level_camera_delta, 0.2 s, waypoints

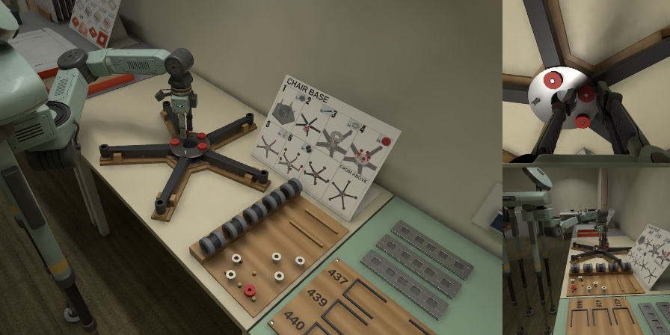R -187 747 1037, 0 100 0, 5 0 100, 36. Base. Camera 828, 4 66 75, 100 -6 0

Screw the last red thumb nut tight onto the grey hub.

R500490499 B500500500
